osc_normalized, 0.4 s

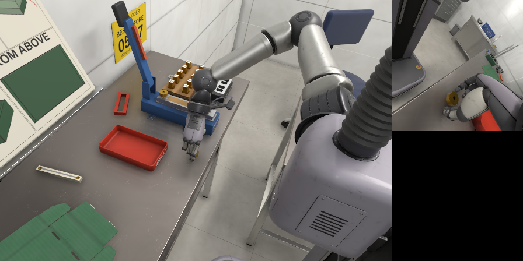R 352 -151 15, 0 0 -100, -16 99 0, 25, tips 13 13 104, 12 66 105, 5 37 61, -8 34 55. Base. Camera 186 395 645, 21 -69 -69, -92 -38 10

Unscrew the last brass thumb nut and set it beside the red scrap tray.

[0.045, -0.033, 0.288, 0.000, 0.000, 0.000, 0.36, 0.000, 0.000, 0.000, 0.000, 0.000, 0.000, 0.004, -0.004, 0.010, 0.000, 0.001, 0.007, 0.000, 0.000, 0.000]
